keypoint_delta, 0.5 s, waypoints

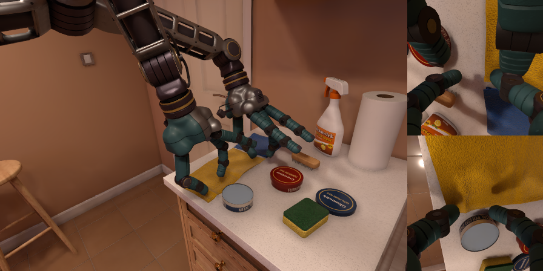R -11 397 529, 26 96 9, 72 -25 65, 48, tips 0 -41 233, 37 164 207, 0 35 234, -37 164 206. L 165 394 661, 28 92 -29, -60 40 69, 47, tips 0 40 233, 37 -161 210, 0 -35 235, -37 -164 207. Camera 451, -4 43 90, 100 9 0

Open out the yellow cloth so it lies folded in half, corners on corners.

R433410515487497488483511483t500503499i500500500m500500500r500501499 L450423525517497509511500515t500498499i500497497m500500500r500500501
